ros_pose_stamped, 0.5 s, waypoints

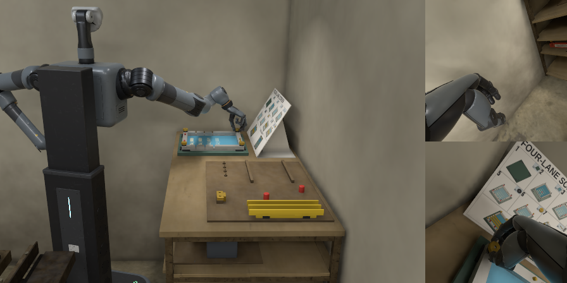R 676 -523 943, 0 0 -100, 25 -97 0, 16, tips 16 30 123, 25 65 124, 6 62 124, -13 42 56. L 290 261 787, 1 0 -100, -100 0 -1, 30, tips 17 -24 124, 26 -70 125, 6 -70 125, -13 -41 66. Base. Camera -1523 -905 1597, 92 22 -31, 23 -97 1
right_pose: {position: {x: 0.6764, y: -0.5226, z: 0.9434}, orientation: {x: -0.992, y: -0.124, z: -0.001, w: 0.002}}
right_gripper: {position: 0.0163}
right_thumb: {thumb_x: 0.0159, thumb_y: 0.0304, thumb_z: 0.1231}
right_index: {index_x: 0.0251, index_y: 0.0645, index_z: 0.1243}
right_middle: {middle_x: 0.0056, middle_y: 0.0618, middle_z: 0.1244}
right_ring: {ring_x: -0.0135, ring_y: 0.0419, ring_z: 0.0564}
left_pose: {position: {x: 0.2898, y: 0.2614, z: 0.7874}, orientation: {x: -0.707, y: 0.707, z: -0.002, w: 0.002}}
left_gripper: {position: 0.0298}
left_thumb: {thumb_x: 0.0165, thumb_y: -0.0237, thumb_z: 0.1238}
left_index: {index_x: 0.0256, index_y: -0.0701, index_z: 0.1249}
left_middle: {middle_x: 0.0056, middle_y: -0.0699, middle_z: 0.1249}
left_ring: {ring_x: -0.0131, ring_y: -0.0406, ring_z: 0.0665}
base: {forward: 0.0000, left: 0.0000, turn_left: 0.000}

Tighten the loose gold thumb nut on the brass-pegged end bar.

right_pose: {position: {x: 0.6771, y: -0.5232, z: 0.9441}, orientation: {x: -0.999, y: 0.043, z: -0.001, w: -0.001}}
right_gripper: {position: 0.0018}
right_thumb: {thumb_x: 0.0202, thumb_y: 0.0591, thumb_z: 0.1120}
right_index: {index_x: 0.0242, index_y: 0.0499, index_z: 0.1194}
right_middle: {middle_x: 0.0056, middle_y: 0.0494, middle_z: 0.1191}
right_ring: {ring_x: -0.0133, ring_y: 0.0419, ring_z: 0.0563}
left_pose: {position: {x: 0.2896, y: 0.2613, z: 0.7875}, orientation: {x: -0.707, y: 0.707, z: -0.002, w: 0.002}}
left_gripper: {position: 0.0300}
left_thumb: {thumb_x: 0.0166, thumb_y: -0.0235, thumb_z: 0.1238}
left_index: {index_x: 0.0255, index_y: -0.0701, index_z: 0.1249}
left_middle: {middle_x: 0.0056, middle_y: -0.0698, middle_z: 0.1244}
left_ring: {ring_x: -0.0134, ring_y: -0.0407, ring_z: 0.0660}
